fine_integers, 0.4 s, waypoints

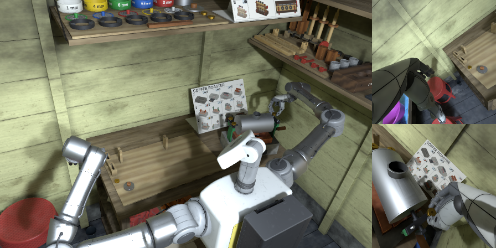R 581 -700 237, 0 0 -100, 97 23 0, 17, tips 16 33 134, 26 68 136, 7 66 135, -11 47 60. L 483 469 321, 0 0 -100, -100 0 0, 104, tips 9 10 133, 25 -112 135, 7 -113 135, -11 -113 131. Base. Camera -462 582 1202, 69 -43 -58, -49 -87 7
58081,-69996,23710,-19532,-24605,-15,1746,1566,3301,13422,2618,6756,13557,684,6578,13478,-1117,4709,6027,48316,46882,32137,22206,-22198,-23,10370,877,990,13309,2491,-11247,13484,652,-11254,13532,-1133,-11321,13129,0,0,0

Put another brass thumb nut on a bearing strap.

58265,-70101,23583,-19533,-24607,-30,255,1466,4401,13122,2418,5956,13257,684,6378,13378,-1116,4717,6029,48328,46857,32157,22205,-22197,-31,10370,877,987,13310,2491,-11248,13484,653,-11253,13532,-1133,-11321,13129,10,1,-1
